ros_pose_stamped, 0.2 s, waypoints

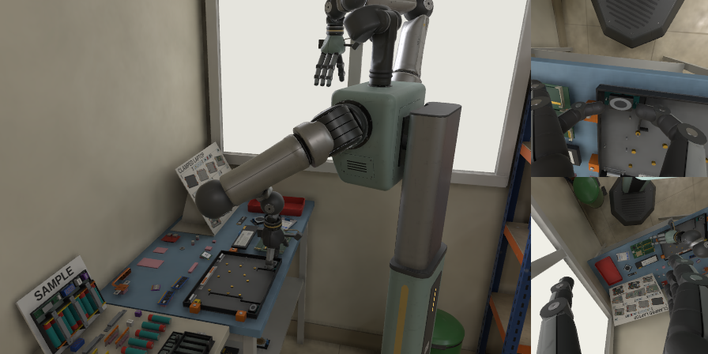R 292 -180 604, 0 0 -100, 0 100 0, 126, tips 0 -75 145, 23 74 147, 0 74 147, -23 74 147. L 323 131 18, 4 -13 -99, -34 93 -13, 38, tips 0 29 129, 23 -99 132, 0 -27 131, -23 -99 132. Base. Camera -398 1215 790, 54 -77 -34, -82 -57 0
right_pose: {position: {x: 0.2919, y: -0.1797, z: 0.6038}, orientation: {x: 0.001, y: -1.000, z: -0.001, w: 0.000}}
right_gripper: {position: 0.1261}
right_thumb: {thumb_x: 0.0000, thumb_y: -0.0753, thumb_z: 0.1451}
right_index: {index_x: 0.0230, index_y: 0.0737, index_z: 0.1467}
right_middle: {middle_x: 0.0000, middle_y: 0.0736, middle_z: 0.1467}
right_ring: {ring_x: -0.0230, ring_y: 0.0736, ring_z: 0.1467}
left_pose: {position: {x: 0.3226, y: 0.1310, z: 0.0182}, orientation: {x: -0.173, y: 0.983, z: -0.066, w: 0.011}}
left_gripper: {position: 0.0380}
left_thumb: {thumb_x: 0.0000, thumb_y: 0.0291, thumb_z: 0.1290}
left_index: {index_x: 0.0230, index_y: -0.0990, index_z: 0.1324}
left_middle: {middle_x: 0.0000, middle_y: -0.0266, middle_z: 0.1309}
left_ring: {ring_x: -0.0230, ring_y: -0.0990, ring_z: 0.1324}
base: {forward: 0.0000, left: 0.0000, turn_left: 0.000}

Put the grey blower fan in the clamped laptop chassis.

left_pose: {position: {x: 0.3226, y: 0.1306, z: 0.0255}, orientation: {x: -0.172, y: 0.983, z: -0.066, w: 0.011}}
left_gripper: {position: 0.0381}
left_thumb: {thumb_x: 0.0000, thumb_y: 0.0290, thumb_z: 0.1291}
left_index: {index_x: 0.0230, index_y: -0.1019, index_z: 0.1294}
left_middle: {middle_x: 0.0000, middle_y: -0.0274, middle_z: 0.1308}
left_ring: {ring_x: -0.0230, ring_y: -0.1019, ring_z: 0.1294}
base: {forward: 0.0002, left: 0.0000, turn_left: 0.000}
